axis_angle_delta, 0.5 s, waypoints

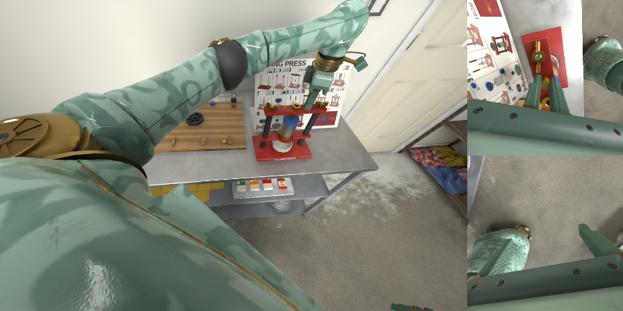R 350 -449 722, 0 0 -100, 0 -100 0, 110. L 625 137 1032, 1 -1 -100, -94 -34 -1, 15. Base. Head 40 55. Camera 121 46 1359, 45 37 -82, 64 -77 0

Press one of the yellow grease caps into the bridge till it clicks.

right position: 0.1 0.0 0.0; rotation: -0.24 0.97 -0.05 0.1
left position: 0.1 0.0 0.0; rotation: 0.13 0.99 0.09 0.5; gripper: 0.0
base: 0.0 0.0 0.0
